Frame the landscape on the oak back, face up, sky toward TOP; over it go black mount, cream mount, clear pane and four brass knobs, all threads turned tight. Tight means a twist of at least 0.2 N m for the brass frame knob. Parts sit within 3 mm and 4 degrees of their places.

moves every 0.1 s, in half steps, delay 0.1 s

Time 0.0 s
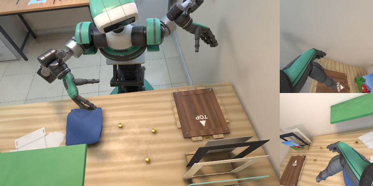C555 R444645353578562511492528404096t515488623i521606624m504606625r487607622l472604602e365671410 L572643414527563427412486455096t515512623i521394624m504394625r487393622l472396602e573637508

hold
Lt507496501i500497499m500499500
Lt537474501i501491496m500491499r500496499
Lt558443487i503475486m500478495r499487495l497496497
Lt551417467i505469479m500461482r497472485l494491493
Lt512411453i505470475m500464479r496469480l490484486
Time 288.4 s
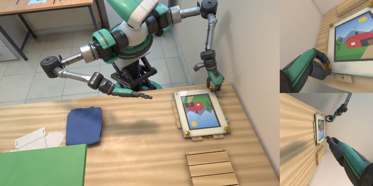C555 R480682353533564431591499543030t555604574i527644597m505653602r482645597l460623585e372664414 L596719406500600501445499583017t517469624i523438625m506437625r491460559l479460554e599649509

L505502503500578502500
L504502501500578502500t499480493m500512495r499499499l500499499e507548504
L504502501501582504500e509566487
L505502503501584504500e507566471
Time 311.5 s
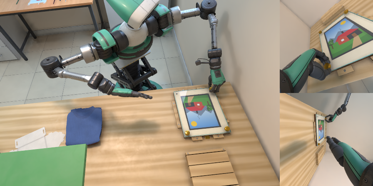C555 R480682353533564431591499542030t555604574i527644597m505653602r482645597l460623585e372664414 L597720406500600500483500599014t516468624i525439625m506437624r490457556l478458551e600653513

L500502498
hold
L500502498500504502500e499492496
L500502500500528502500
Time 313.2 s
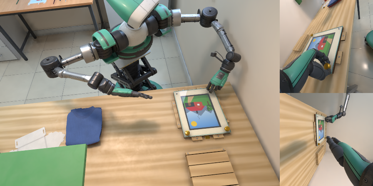C555 R480682353533564431591499542030t555604574i527644597m505653602r482645597l460623585e372664414 L597720406500600500568500573016t515469624i525439625m504438625r490457556l478458551e600661503

L500500500500456500500t500500499i500497500m500497500
L500498502500422498500t500501499i500497500m500497500e499472554
L499496502500410498500t500505500i500494500m501495500r500502503l501502502
L498494500500416500500i499493500m502497500r500501503l501503503e495460528
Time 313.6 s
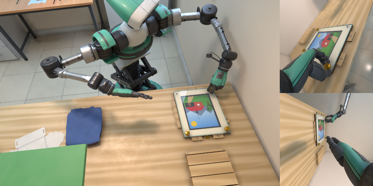C555 R480682353533564431591499542030t555604574i527644597m505653602r482645597l460623585e372664414 L597720406500600500544499590021t515471623i525436625m504435625r490457556l478458551e600658509

L498496499498422500500t500503501i499496500m502498500r500502507l500502505
Re500498500 L498498499500424500500i499500501r500500504l500501504e499496506
L498498499500420500500r500501502e503518495
L502500500500410498500r500500502l501500502e504524483
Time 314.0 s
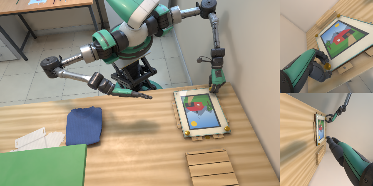C555 R480682353533564431591499542030t555604574i527644597m505653602r482645597l460623585e372664414 L596719406500600501488499599030t514476624i524430625m506431625r490459562l478461556e600653513

Re498502500 L501498498500398498500m501500501
L501494496500390498500r500500502l501500502
L500500498501386498500r500500502l500500502
L501496496501386496500e483488397
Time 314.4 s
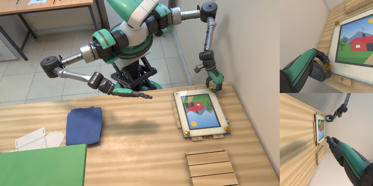C555 R480682353533564431591499542030t555604574i527644597m505653602r482645597l460623585e372665414 L596719406499600500426499567029t514475624i524432626m506431626r490459564l479461558e600655505

L500500498501386498500e474484393
L500498500501384498500r500501501e466488395
L500498500501384498500
L498500500502386500500e460506411
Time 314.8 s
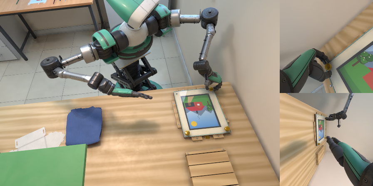C555 R480682353533564431591499542030t555604574i527644597m505653602r482645597l460623585e372665414 L597719406500600499400500492029t514475624i524432626m507431626r490459565l479461559e595653485

L499502502502386500500e453492417
L500500502500386500500e450486424
L500500500500394498500e454496439
L500500500500432498500
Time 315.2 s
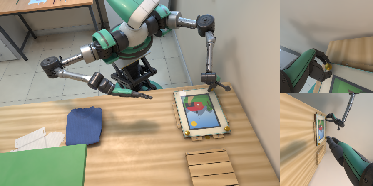C555 R480682353533564431591499542030t555604574i527644597m505653602r482645597l460623585e372665413 L597720406500600500439500421029t514475624i524432626m507431626r490460566l479461559e586652468

L500500500
hold
hold
Lt501497500i500504500m500504500
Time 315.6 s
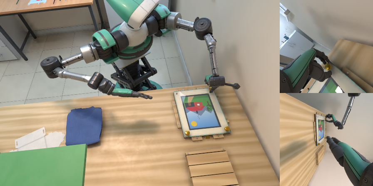C555 R480682353533564431591499542030t555604574i527644597m505653602r482645597l460623585e372665414 L597720406500600500465500406029t514475624i524432626m507431626r490460566l479461559e582653463

Lt501492500i500506500m500509500
L500500500500502500500t500489500i500506499
L500500500500510500500t500493500i500507499m500506499
L500500500500548502500t500493498i499505499m499505498
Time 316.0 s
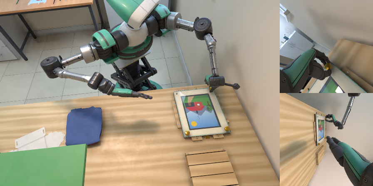C555 R480682353533564431591499542030t555604574i527644597m505653602r482645597l460623585e372665414 L597720406500600500464500407020t515471625i524436626m507437627r490460566l479461559e582653463

L500500500500592502500t502477491i498513496m499513494r500500498l500499498e523462544
L500500500500616500500t504463481i496519492m499520489r500500497l501500497
L500500500500620500500t505460479i496521491m499521488l501499497
L500500500500620502500t504459478i496522491m498523488r500500497l501499498e537472584
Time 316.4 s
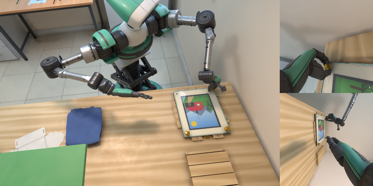C555 R480682353533564431591499542030t555604574i527644597m505653602r482645597l460623585e372665414 L597720406500600500414500448016t516469624i523438625m508438625r490460564l479461557e586647471

L498498500500614502500r500500497l501500498
L496498501500572500500t502462481i499520492m498520490l500500498
L498498500500528500500t501463482m498519491r500500497l500500498
Lt498470487i499517494m499516493l500500498
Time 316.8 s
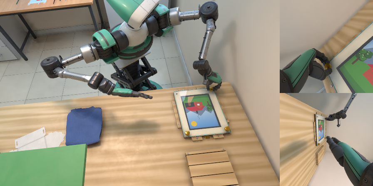C555 R480682353533564431591499543030t555604574i527644597m505653602r482645597l460623585e372665413 L597720406500600500401500510015t519469624i524438625m505439625r490460561l479460555e593644486

Lt498467485i496518493m500517492r500499497l500499498
L498500499500508500500t499464483i495519493m499519491l500499498
L498502500500548502500t499465484
L499502502500584502500t499466484r499499498l500499499e528522582
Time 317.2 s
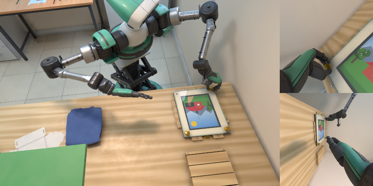C555 R480682353533564431591499542030t555604574i527644597m505653602r482645597l460623585e372665414 L597720406500600500401500517015t518469624i523438626m506438626r490459558l479459552e594644487

L499500502500566500500i497518493m498518491l500499499
L498500500500528500500t498467485
Lt497468486i498518493r500498499
hold
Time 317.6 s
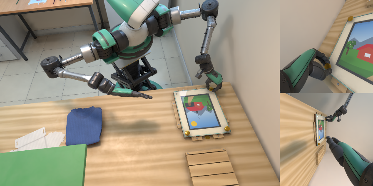C555 R480682353533564431591499542030t555604574i527644597m505653602r482645597l460623585e372665414 L596720406501600500415500552015t518469624i523438626m504439625r490458556l478458551e597646498

L500500502500506502500t497467485
L500502502500534502500
L501502504500566502500i496515494
L501502504500584502500
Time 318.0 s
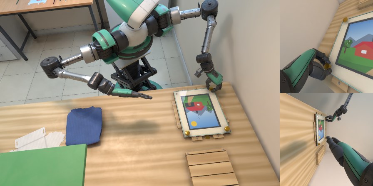C555 R480682353533564431591499542030t555604574i527644597m505653602r482645597l460623585e372665414 L596720406500600500424500565013t518468624i525441625m504439625r490457556l478458551e598647501

L501502504500588500500
L500502502500582502500
L498502500500572502500t493468485i496519493
L498502500500546500500
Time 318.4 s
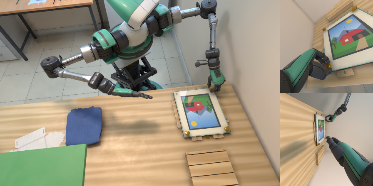C555 R480682353533564431590499543030t555604574i527644597m505653602r482645597l460623585e372665413 L597720406500600500472499596012t521467624i525437626m504443624r490457556l478458551e600652512

L498502500t489468485i496519493m502511494
hold
Lt486469485m502509495
Lt491476490i498515495m501507496
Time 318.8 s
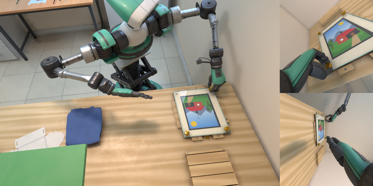C555 R480682353533564431591499542030t555604574i527644597m505653602r482645597l460623585e372665414 L597720406500600499485501599012t523467624i524436626m505444624r490457556l478458551e600653514

Lt495492498i499505499m500502499
L496502499502500500500t500501500i499500500m499500500
Li499499500m499499500
L496502499502496500500t499501500i500498500m500498500
L496502499502480500500t499502500i500498500m500497500
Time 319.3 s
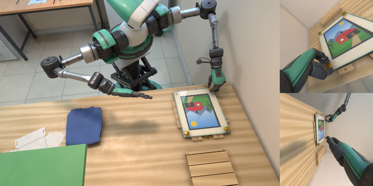C555 R480682353533564431591499542030t555604574i527644597m505653602r482645597l460623585e372665414 L597720406500600499485501599015t524470624i524435626m504444624r490457556l478458551e600653514

L496500499502460500500t498505500i500494500m500491500r500501501l500501501
L496500499502446500500t494506500i500493500m501488501r500501502l500500503
L498500499500442498500t493504500i499493499m502488500r500502506l500501504
L501500498500460498500m503493500r500501504l501503504
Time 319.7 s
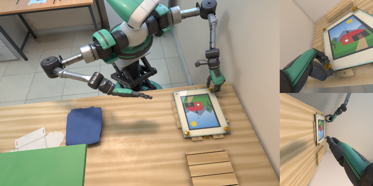C555 R480682353533564431591499542030t555604574i527644597m505653602r482645597l460623585e372665414 L597720406499600500466500594023t523473624i524433626m504438624r490457556l478459551e600652512

Lt497500500i499498500m502499500r500503504l501502505
Lt498500500i500502500r500501505l500500503
Li500504500l500500503
Li500504500m500501500
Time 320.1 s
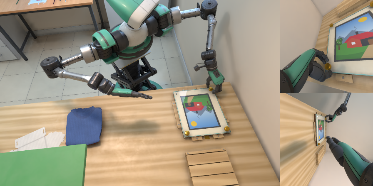C555 R480682353533564431591499542030t555604574i527644597m505653602r482645597l460623585e372665414 L597720406500600500446500584032t516476624i523427625m506430625r490461563l478461558e600652509

hold
Lt500501500i500499500r500500501
Lt500495500i500504500m500505500
Lt500489500i500510500m500511500
L500500502500502500500i500511500m500511500
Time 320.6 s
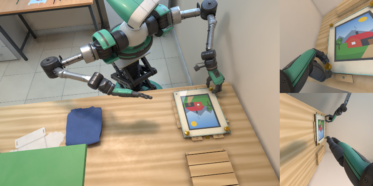C555 R480682353533564431591499542030t555604574i527644597m505653602r482645597l460623585e372665414 L597720406500600500446500584029t515475624i523431625m506431625r490460566l478461559e600652509

Lt500497499i500500499m500500499
L500502502500502500500t500494497i499500498m500500498r500499499l501500499
Lt500487496i499506498m499506497r500499498l501500498
L502502501500502500500i499508499r500500497
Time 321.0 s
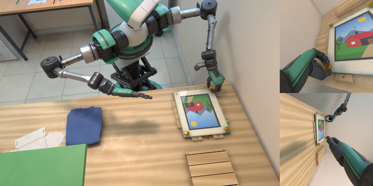C555 R480682353533564431591499542030t555604574i527644597m505653602r482645597l460623585e372665414 L597720406500600500447500585020t515471624i524435625m507436625r490460566l478461559e600652510

Lt500487498i499509499m500508499r500500497l500499498
L502502501500502500500t500486496r500500497l500499498
Lt500484496i499509498m500506498
L502504501502522500500t500483495m500507497
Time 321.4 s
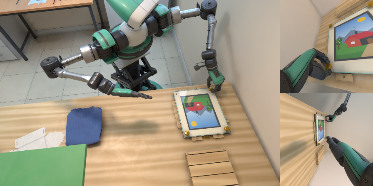C555 R480682353533564431591499542030t555604574i527644597m505653602r482645597l460623585e372665414 L597720406500600500448500585017t516470625i524436626m506439625r490460562l479460556e600652510

L502506501502554501500t500482495i498510497r500499499e501504520
L502506501502572501500t499481494
L500506500500554500500t497480493i498511496m500507497
L500506500t495479493i499513496l500500499
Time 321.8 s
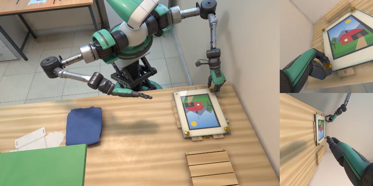C555 R480682353533564431591499543030t555604574i527644597m505653602r482645597l460623585e372665414 L597720406500600501476499597017t520470625i523436626m506440625r490459561l479460556e600653513

Lt499479493i499514496
L496504501t499478492i498514496r500500499
L496504501502504501500t500477491i498514495m499506497
L496504501502516501500t500476491i497515495
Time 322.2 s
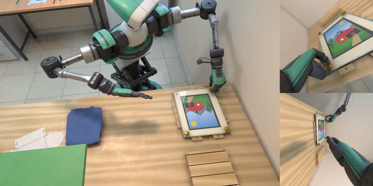C555 R480682353533564431591499542030t555604574i527644597m505653602r482645597l460623585e372665413 L598720406500600500486501599015t516469624i524436626m506442624r490459561l479460555e600654513

L496504501502528500500t500475491i498516495m500507497l500500499
L496504501500524500500t500474490i498517494r499499499
hold
Lt500472488i497518493
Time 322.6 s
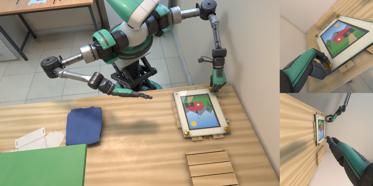C555 R480682353533564431591499542030t555604574i527644597m505653602r482645597l460623585e372665414 L598720406500600499499501600013t516468624i524436626m506443624r490459560l478460554e600655514

hold
L494504499502504501500t501471487i497520493m499506497r500500499l500499499
L494504499502514501500t501470487r500500498
L494504499502526500500t501469486i498521492m500507496
